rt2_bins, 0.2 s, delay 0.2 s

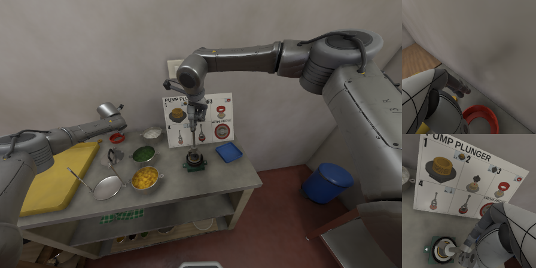R 598 22 256, -32 11 -94, 89 -32 -34, 4, tips 16 36 134, 17 62 136, 7 48 68, -12 47 60. L 810 537 65, 23 -5 -97, -20 -98 0, 101, tips 9 8 134, 26 -109 136, 6 -111 135, -11 -43 72. Base. Camera 142 1 605, 76 -2 -65, -2 -100 0

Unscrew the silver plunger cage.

0 128 128 128 128 128 61 212 127 123 128 127 138 127 128 128 131 128 127 132 128 128 128 128 128 128 5 128 128 128 128 128 128 128 128 128 128 128 128 128 128 128
